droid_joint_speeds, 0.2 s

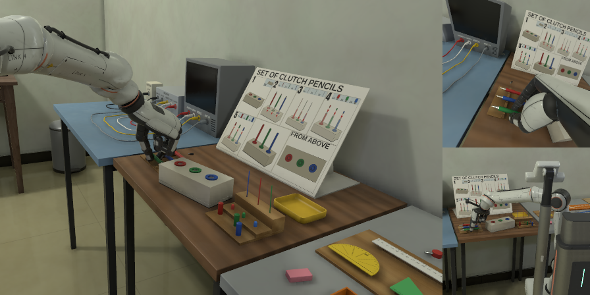R joints -60 4 101 -44 51 65, 422 513 29, -3 30 -95, 100 7 -1, 0, tips 21 53 176, 23 78 178, 9 62 96, -14 57 85, -30 57 77. Torso joints 162. Camera 249 -454 388, 34 89 -32, 94 -34 6

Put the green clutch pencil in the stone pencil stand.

[0.00, 0.00, 0.00, 0.00, 0.00, 0.00, 1.00, 0.000, 0.000, 0.000, 0.000, 0.000, 0.000, 0.000, 0.000, -0.011, 0.002, 0.000, -0.012, 0.000, 0.000, -0.005, 0.000]
